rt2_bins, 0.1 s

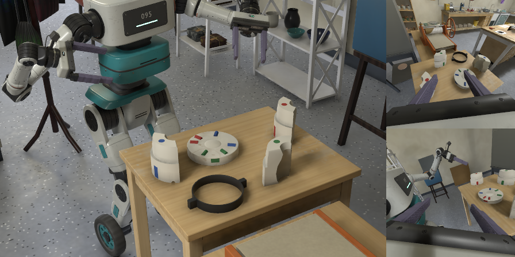R 294 -285 260, 28 90 -34, 82 -41 -41, 128. L 612 86 272, 58 -58 -57, -59 -78 20, 83. Base. Camera 1828 -1163 998, -67 55 -50, 65 76 -4

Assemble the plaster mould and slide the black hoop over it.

0 128 128 128 128 128 128 0 142 132 118 133 130 129 89 128 128 128
